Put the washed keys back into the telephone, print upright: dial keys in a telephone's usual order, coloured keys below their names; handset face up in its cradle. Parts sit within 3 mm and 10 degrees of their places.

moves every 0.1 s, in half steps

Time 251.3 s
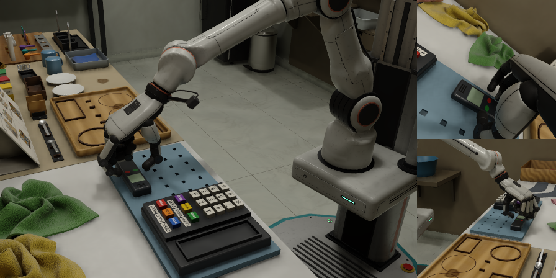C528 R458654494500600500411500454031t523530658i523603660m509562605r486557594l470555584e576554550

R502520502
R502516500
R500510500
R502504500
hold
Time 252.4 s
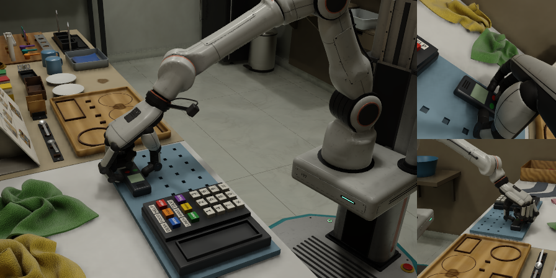C528 R458658494500600500411500454025t523533655i523598657m509562605r486557594l470555584e575555549

Rt500503501i501494498m500500497r500500497l500501498
Rt500509499i501491496m500500495r500500496l501500496
Rt501511498i502490496r500500496l501501496
Rt501511496m500500495r500500496l501501496
R502488502t501510495m500500496r500500496l501501496
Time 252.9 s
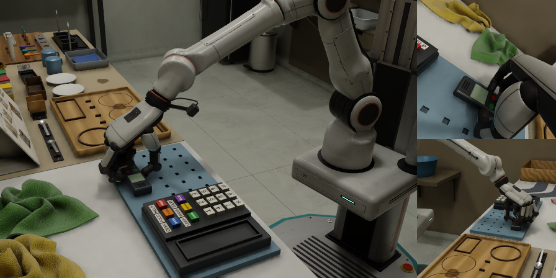C528 R458658494500600500411500454023t523535656i524596656m509562599r486557588l470557579e575555549

R502474500500502500500t502512495i502489497m500500496r500501496
R505456497500516500500m500500496r500501496l500501497
R510446490500530500500m500500496r500501496l500501497
R522444474500534500500i501488496m500500496r499501496l500501497
R534450458500536500500m500500496r499501497l500501497
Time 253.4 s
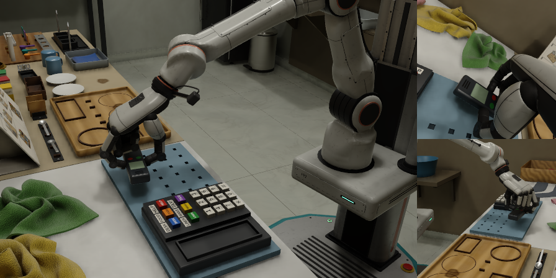C528 R462646490500600499404500474023t524535655i524597656m509562592r486558582l470558574e581553549

R545468445502536498500
R553484438502538498500m500501497r500502498l500501498
R556494435502538500500
R555496437502536500500
R556498435502538500500m500501500r499502499
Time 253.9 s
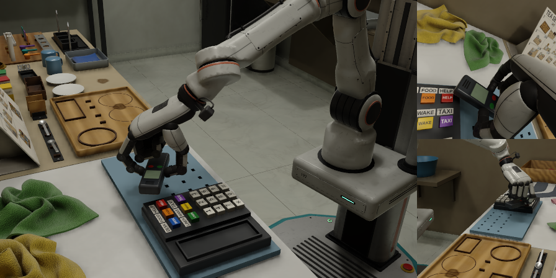C528 R474643475499600499400499506023t524535655i524596656m509563589r486560580l469559572e586552542

R554500434500538498500
R556500435500538498500
R555500437500536498500
R555500437500536498500
R556500435500538498500
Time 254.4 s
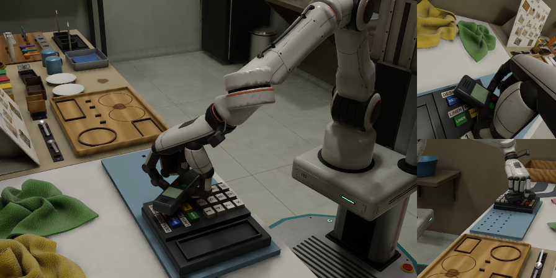C528 R490643456499600499410499544024t524535655i524596656m509564589r485561579l469559572e585557529

R556500435501538496500
R553500436501536496500
R553500438500536498500
R550500442500538498500
R544504448500538498500
